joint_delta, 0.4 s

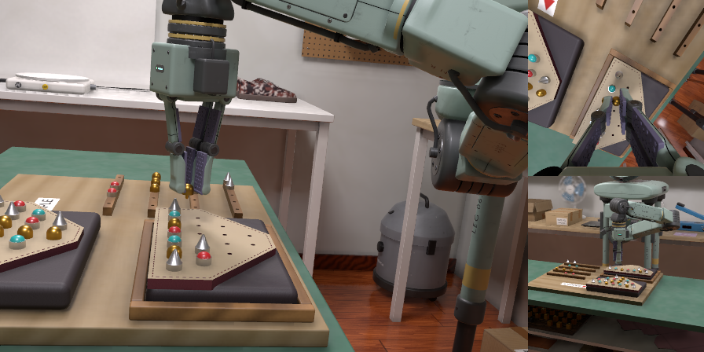R joints -74 108 70 105 66 103 25, 649 131 108, 0 -1 -100, -89 -46 0, 11. Torso joints 552. Camera 671 789 258, -16 -96 -21, -99 15 9

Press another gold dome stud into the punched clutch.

R439485499486519514579489 T501
